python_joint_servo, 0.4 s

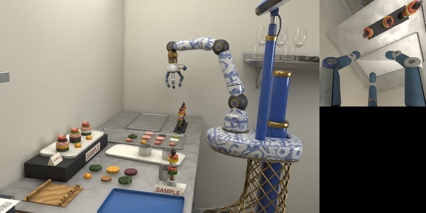R joints 24 17 4 81 -5 87 -53, 463 -172 261, -10 -4 -99, 83 54 -10, 66, tips 0 -41 147, 35 20 147, -36 20 147. Torso joints 507. Base. Camera 233 1734 498, 16 -97 -20, -98 -17 4
arm.servo_j([0.416, 0.292, 0.069, 1.416, -0.092, 1.511, -0.917])
arm.gripper.move(0.066)
arm.move_thumb(0.000, -0.041, 0.147)
arm.move_index(0.035, 0.020, 0.147)
arm.move_middle(-0.036, 0.020, 0.147)
torso.move(0.507)
base.move(0.000, 0.000, 0.000)

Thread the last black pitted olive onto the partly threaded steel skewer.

finish()
